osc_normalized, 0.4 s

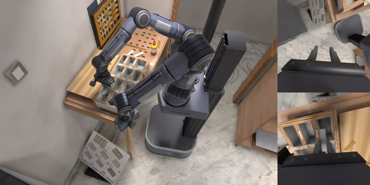R 486 149 943, 0 -1 -100, 95 -30 0, 17. L 279 426 1051, 0 -1 -100, -58 -81 1, 40. Base. Camera 151 770 1879, 12 -55 -83, -98 -19 -2

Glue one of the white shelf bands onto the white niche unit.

[-0.088, 0.163, -0.106, 0.006, 0.009, 0.142, 0.78, 0.000, 0.000, 0.000, 0.000, 0.000, 0.000, 0.28, 0.000, 0.000, 0.000]
